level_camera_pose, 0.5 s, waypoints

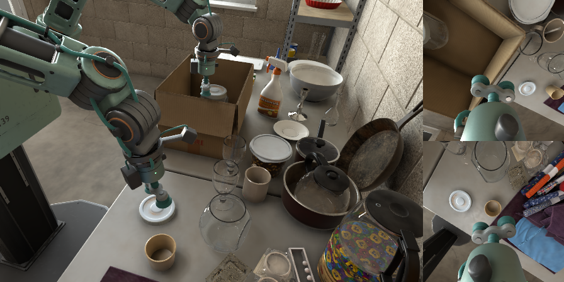R -85 431 377, 14 99 2, 61 -7 -79, 40. L 4 402 791, 1 100 -1, 3 -1 -100, 40. Camera 1411, 3 61 80, 100 -6 0
R479608344514599502561493421040 L501600448501600499503499400040

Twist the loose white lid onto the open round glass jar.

R470620358542590508591458498040
